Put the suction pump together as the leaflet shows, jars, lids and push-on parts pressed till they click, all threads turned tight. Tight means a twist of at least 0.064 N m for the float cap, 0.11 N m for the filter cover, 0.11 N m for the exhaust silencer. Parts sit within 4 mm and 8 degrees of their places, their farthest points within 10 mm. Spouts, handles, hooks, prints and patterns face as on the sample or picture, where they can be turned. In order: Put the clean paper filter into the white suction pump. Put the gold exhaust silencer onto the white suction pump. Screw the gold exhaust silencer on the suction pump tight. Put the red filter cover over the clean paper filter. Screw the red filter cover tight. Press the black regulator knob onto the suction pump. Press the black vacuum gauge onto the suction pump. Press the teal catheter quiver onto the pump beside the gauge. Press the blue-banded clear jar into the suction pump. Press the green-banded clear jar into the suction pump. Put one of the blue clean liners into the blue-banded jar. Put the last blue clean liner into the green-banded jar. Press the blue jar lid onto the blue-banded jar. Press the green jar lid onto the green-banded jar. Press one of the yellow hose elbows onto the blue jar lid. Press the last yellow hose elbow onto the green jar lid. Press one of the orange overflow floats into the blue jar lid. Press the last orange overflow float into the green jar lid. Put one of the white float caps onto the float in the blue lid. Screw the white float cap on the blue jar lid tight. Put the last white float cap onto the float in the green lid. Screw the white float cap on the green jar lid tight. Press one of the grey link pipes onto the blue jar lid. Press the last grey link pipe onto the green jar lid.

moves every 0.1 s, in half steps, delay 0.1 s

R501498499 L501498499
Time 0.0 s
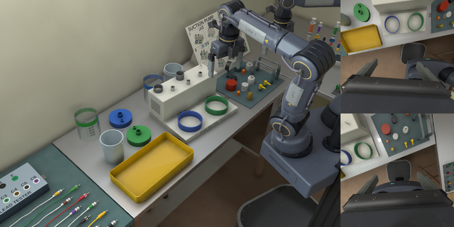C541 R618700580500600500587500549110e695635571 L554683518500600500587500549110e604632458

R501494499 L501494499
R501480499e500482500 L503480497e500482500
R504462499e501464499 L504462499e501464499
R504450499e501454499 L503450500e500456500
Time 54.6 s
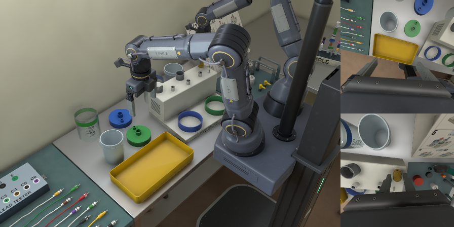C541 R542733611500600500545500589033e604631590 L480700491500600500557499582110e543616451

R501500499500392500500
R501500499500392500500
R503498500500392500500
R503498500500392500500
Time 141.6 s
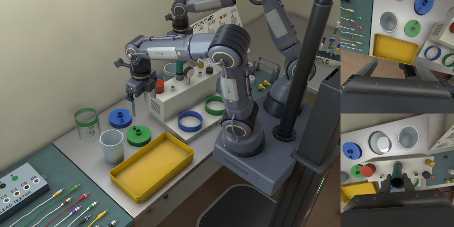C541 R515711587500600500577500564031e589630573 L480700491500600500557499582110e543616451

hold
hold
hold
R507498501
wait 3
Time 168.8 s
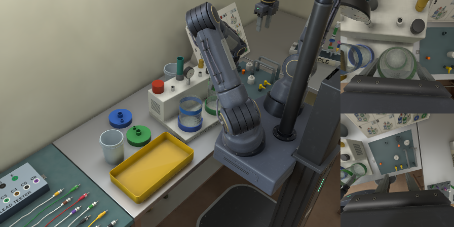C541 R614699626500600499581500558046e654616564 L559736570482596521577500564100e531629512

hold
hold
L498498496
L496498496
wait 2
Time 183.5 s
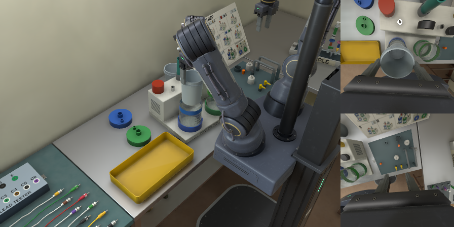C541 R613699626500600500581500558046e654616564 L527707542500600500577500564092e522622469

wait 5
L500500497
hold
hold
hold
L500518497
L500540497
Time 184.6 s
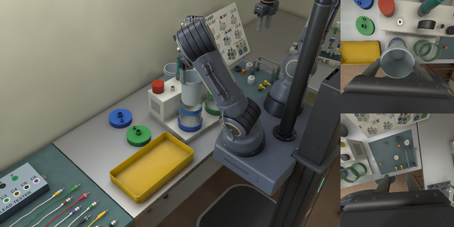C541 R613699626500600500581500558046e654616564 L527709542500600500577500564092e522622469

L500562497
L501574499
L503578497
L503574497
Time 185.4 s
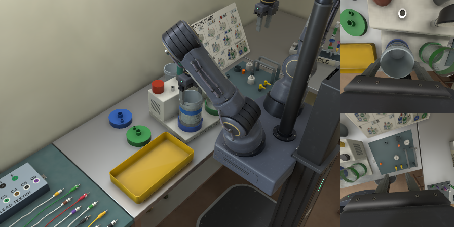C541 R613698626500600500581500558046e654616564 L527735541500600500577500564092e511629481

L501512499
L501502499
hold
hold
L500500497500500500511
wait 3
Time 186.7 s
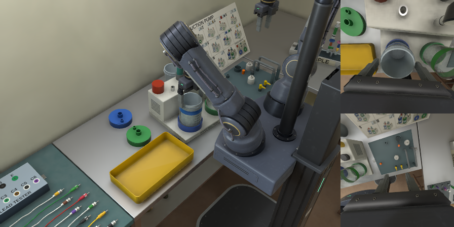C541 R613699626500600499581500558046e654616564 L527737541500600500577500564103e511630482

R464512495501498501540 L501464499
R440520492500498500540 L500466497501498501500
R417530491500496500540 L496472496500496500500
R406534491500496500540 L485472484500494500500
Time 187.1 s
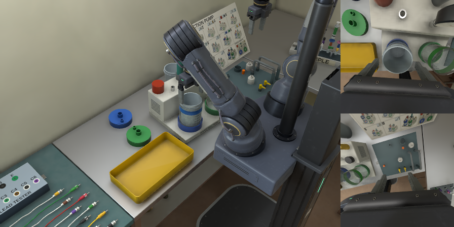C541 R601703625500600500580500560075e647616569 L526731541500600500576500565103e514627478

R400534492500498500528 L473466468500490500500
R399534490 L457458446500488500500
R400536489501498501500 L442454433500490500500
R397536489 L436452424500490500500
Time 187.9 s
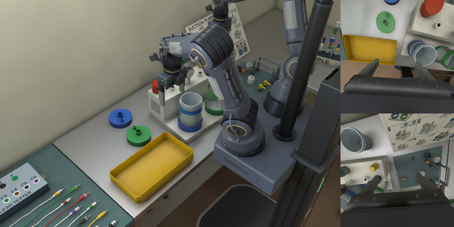C541 R556719622501600500578500562103e614624584 L503712515500600501566499575103e535618453

R400538492 L433456425499494501500
R402538493500498500500 L435458426499492499500
R399538493 L439460427499492499500
R402538493500498503500 L448466438499492501500
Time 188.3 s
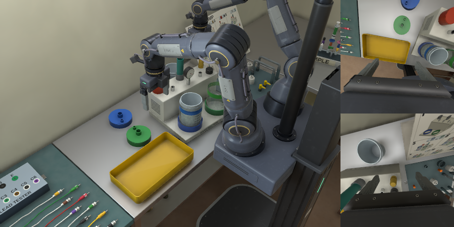C541 R534728621501600500578499563103e595634587 L488703499501600500562499579103e543616451

R405538493500496503500 L457470449499490501500
R412538494 L472480465499492501500
R417538494501498501500 L482488478499494501500
R440534495501498501500 L492494491500496500500
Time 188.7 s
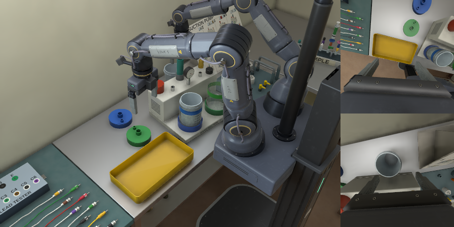C541 R514737619501600500577500564103e579648587 L481699491500600500557500582103e544616450

R463528497
R483528498500498503500
R497524500
R503514500
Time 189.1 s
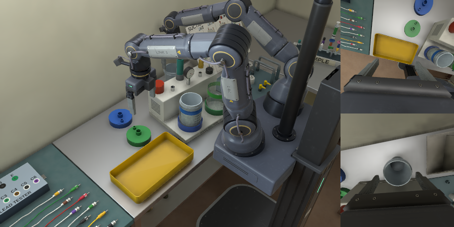C541 R508743619500600500576500565103e574655588 L480699491500600500557500582103e543616450

R503504500500500500500
hold
hold
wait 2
R504498501 L504498501
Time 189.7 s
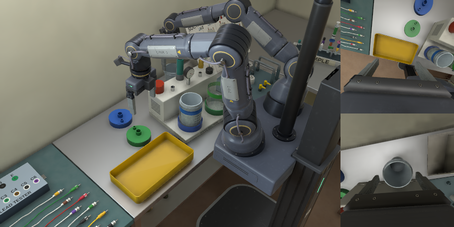C541 R508744619500600500576500565103e574655588 L480699491500600500557500582103e543616450

R506498502
L504498501
hold
hold
hold
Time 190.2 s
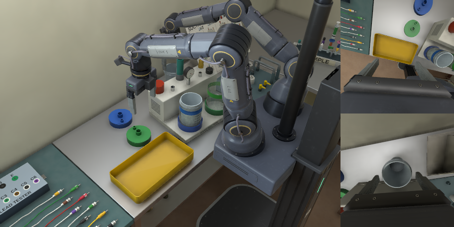C541 R509744619500600500576500565103e574655588 L480699491500600500557500582103e543616450

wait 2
R504512496
R507524493
R505526494
R503522500
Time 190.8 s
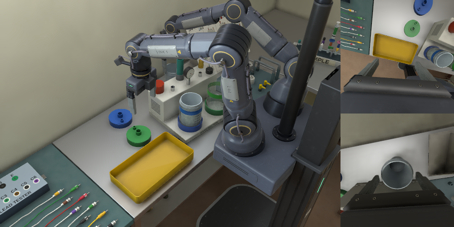C541 R509748618500600500576500565103e574656588 L480699491500600500557500582103e543616450

R503512500
hold
hold
R503498500500500500497
R503500500500500500496
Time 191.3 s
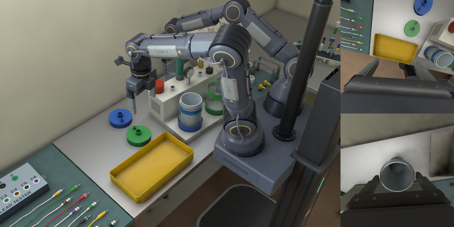C541 R509750618500600500576500565103e573657588 L480699491500600500557500582103e543616450

hold
R503498500500500500497
hold
R503498500500500500497
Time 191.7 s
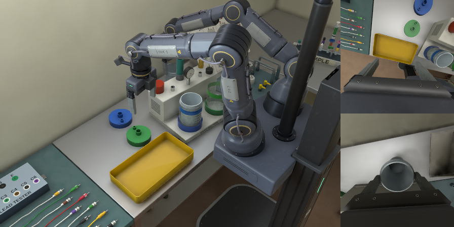C541 R509750618500600500576500565096e573657588 L480699491500600500557500582103e543616450

hold
R501500499500500500497
hold
hold
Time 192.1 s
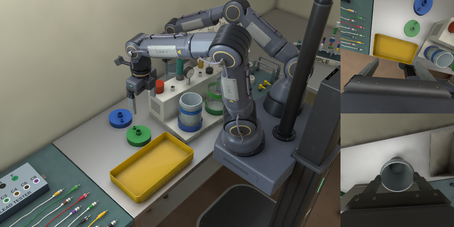C541 R509750618500600500576500565091e573657588 L480699491500600500557500582103e543616450

R503498500
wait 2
R503482500
R503460500
R501432499
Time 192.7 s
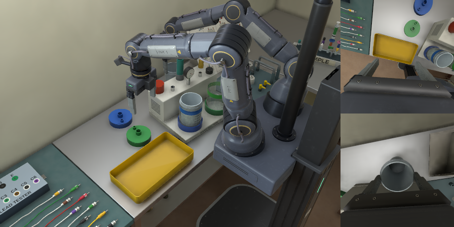C541 R509746618500600500576500565091e574655588 L480699491500600500557500582103e543616450

R501412499
R503396500
R507392498
R514390496
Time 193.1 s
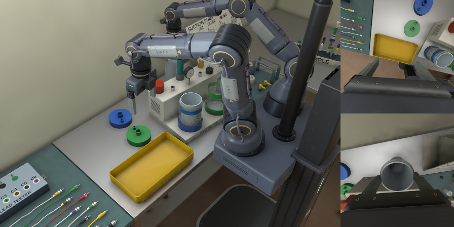C541 R509725618500600500576500565091e578647585 L480699491500600500557500582103e543616450

R524392492
R540396485
R554408476
R566424465
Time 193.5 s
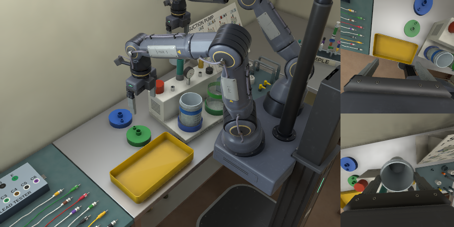C541 R517703615500600500576500565091e587636581 L480699491500600500557500582103e543616450

R578436454
R585458444500502500500
R587472435
R586486427 L503498500
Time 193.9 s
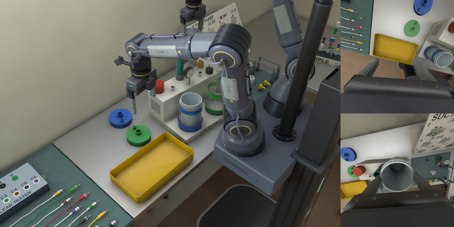C541 R534693603500600501576500565091e607622574 L481699491500600500557500582103e543616450

R582498423
R575510419
R569518417
R561526413
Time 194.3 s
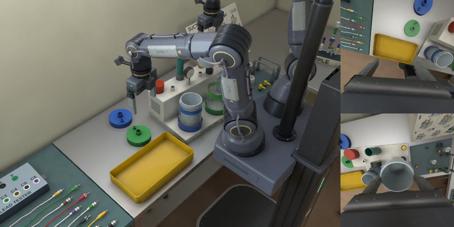C541 R550695586500600501576500565091e624615568 L481698491500600500557500582103e543616451

R554532415
R538538430
R525540448499502499500
R514538469
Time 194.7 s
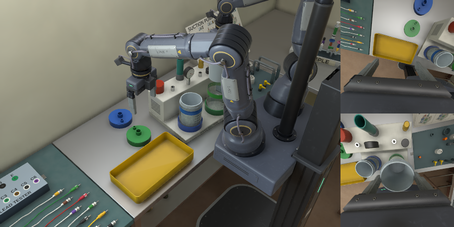C541 R559703570500600500577500564091e631614566 L481698491500600500557500582103e543616451

R506530490
R504516498
R503504500
hold
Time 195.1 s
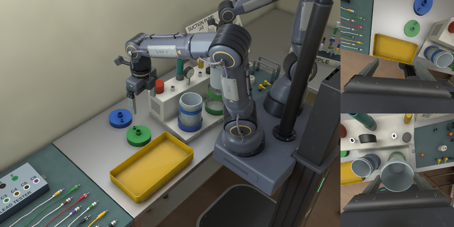C541 R559708569500600500577500564091e630614566 L480699491500600500557500582103e543616451

hold
hold
R503500500
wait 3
R503516497
R501538496
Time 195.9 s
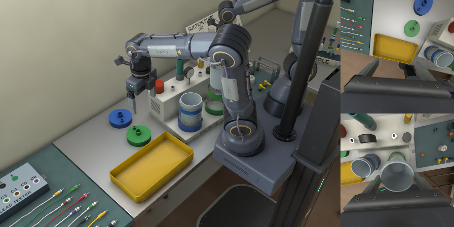C541 R559709569500600500577500564091e629614566 L481698491500600500557500582103e543616451

R501562499
R503574500
R503580500
R503572500
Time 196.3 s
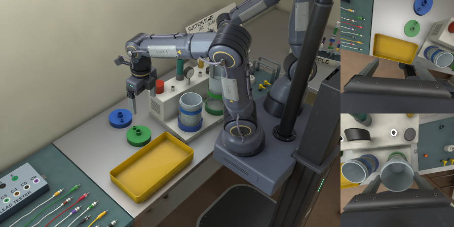C541 R559725569501600500577500564091e619616567 L480698491500600500557500582103e543616451

R503558500
R504544498
R503532500
R503524500
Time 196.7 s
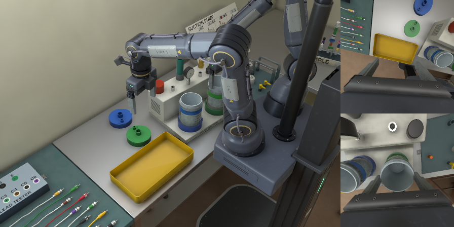C541 R559736569501600500577500564091e611618569 L480698491500600500557500582103e543616451

R503512500
hold
hold
R501500499500500500512
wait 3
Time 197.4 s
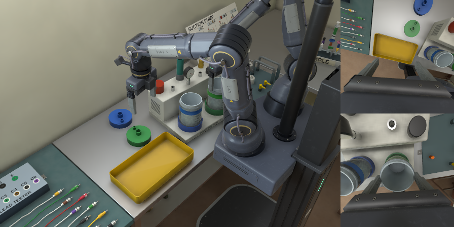C541 R559737569501600500577500564091e610618569 L481698491500600500557500582103e543616451

hold
hold
hold
hold
R503480500 L499506507500504500460
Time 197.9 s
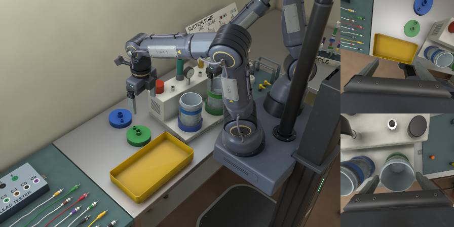C541 R559737569501600500577500564103e609619569 L481699491500600500557500582103e543616451

R503462503 L493516520500506500460
R507460507 L484532536500506500460
R515464513500502500500 L475546552499508501500
R535462533 L467556564e415530518
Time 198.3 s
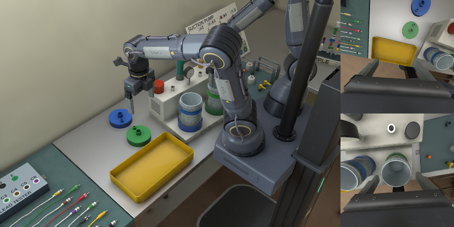C541 R561730570501600500577500564103e617616568 L477705498500600500561500579090e533619453

R554458553500504500500 L466560571501506501460e409538524
R565456566 L467562570501506501463
R572456572500502500500 L467562573
R572460572500502500500 L464562570501504501500
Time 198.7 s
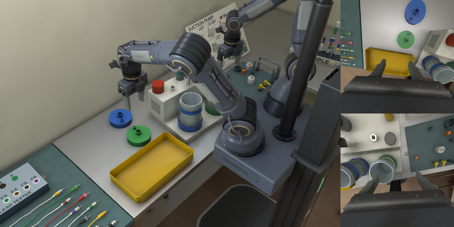C541 R573720584500600500578500562103e635615569 L469719514500600500564500577063e514628459

R572458575 L463564572501504501500
R571460574500502500500 L466562569500504500500
R574460574 L466562569500504500500
R574460576501502499500 L464566570501504501500
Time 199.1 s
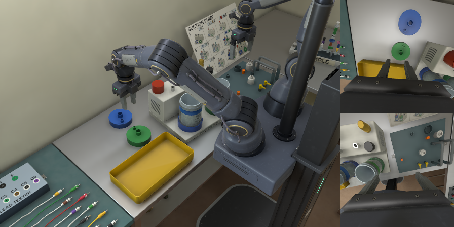C541 R589712600499600499579501561103e649616566 L461733530501600500566500575039e500640472

R574460576 L464566570501504501500
R572460575501502499500 L463566569500504503500e457572563
R569462572 L464564567500506503500e464576562
R565466566501504499500 L467564564501506501500
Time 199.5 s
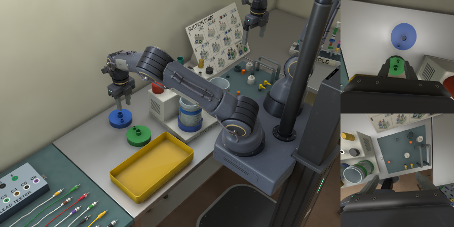C541 R604703617500600500580500560103e655616563 L453748545500600500569500573039e490655486

R556472555 L471558557501506501500
R541478542500502500500 L477550544501506501500
R527486527500502500500 L483540528501506501500
R512492511 L492532512
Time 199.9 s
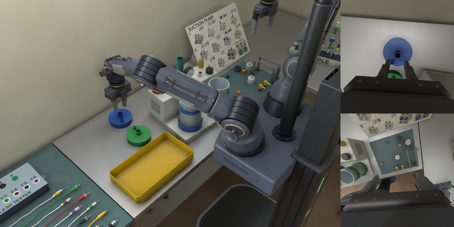C541 R613698626500600499581500558103e655616563 L447760555500600500572500570039e487668496

L499526501
R501498499 L501514499
L501504499500500500500
L501498499
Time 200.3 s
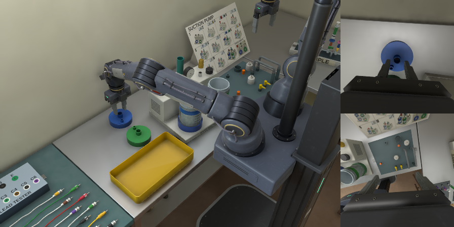C541 R614698627500600500581500558103e654616563 L447764556500600500572500569039e487671497

hold
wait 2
R501500496 L500498497
hold
R500500497
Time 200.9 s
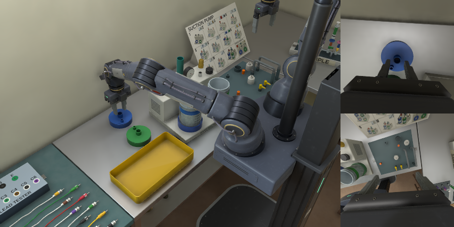C541 R614698626500600500581500558103e655616563 L447763556500600500572500569039e487670497

hold
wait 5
L500514500
L499528501
L500534500
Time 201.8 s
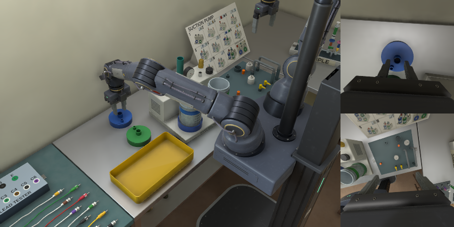C541 R614698626500600500581500558103e654616563 L447766556500600500572500569039e486673498

L501528499
L501516499
hold
hold
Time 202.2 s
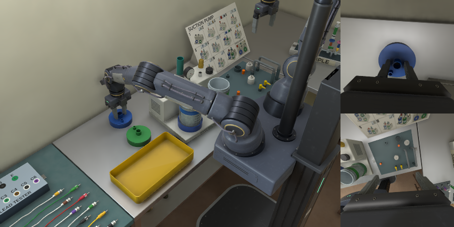C541 R614698626500600500581500558103e654616563 L447771556500600500572500569039e486675499

L501498499500500500461
hold
L501498499
hold
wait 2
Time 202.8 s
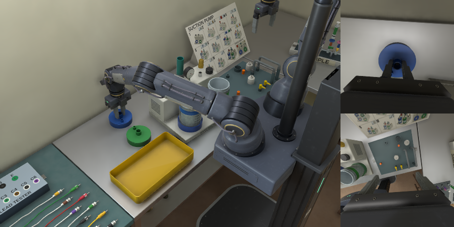C541 R614698626500600500581500558103e654616563 L447771556500600500572500569024e486675499

hold
hold
L501480499
L501460499
L503434497500498500500
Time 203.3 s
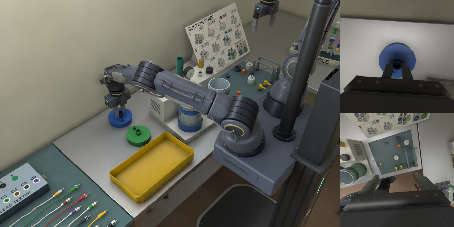C541 R613698626500600500581500558103e654616563 L447767556500600500572500569024e486673498

L508414491500494500500
L519400479500490500500e515434465
L529402467500490500500
L543412455500490500500
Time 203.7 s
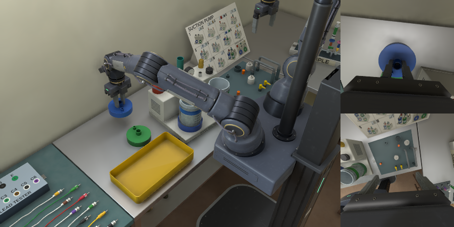C541 R614698626500600500581500558103e654616563 L450747552500600500568500573024e490658491

L558422450500490500500
L571432448499490499500
L581440449499490499500
L588450455500490497500
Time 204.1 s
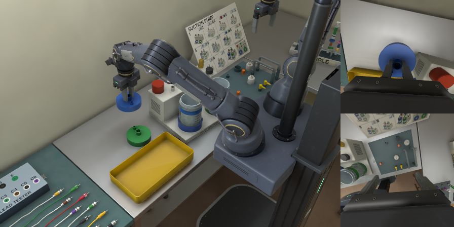C541 R614698626500600500581500558103e654616563 L464732541499600500562501578024e499641479

L595454459501492499500
L601460467500492500500e554448457
L606466474499490499500
L607472485500490497500
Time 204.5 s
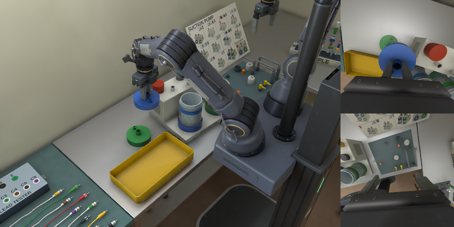C541 R614698626500600500581500558103e654616564 L486724534499600500556500583024e512628469

L606476495501492499500
L609480503500492500500
L611482513499490499500
L603488522499490499500
